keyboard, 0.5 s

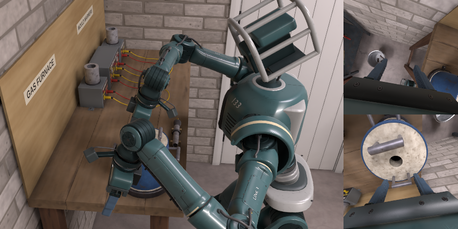R -102 689 942, -36 93 4, -8 2 -100, 67. L -133 683 656, -36 93 -1, -2 1 100, 71. Base. Camera 887, 2 55 83, 100 -3 0

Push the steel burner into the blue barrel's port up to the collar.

R> d41 r32 w60 k3 e12 l6 x10
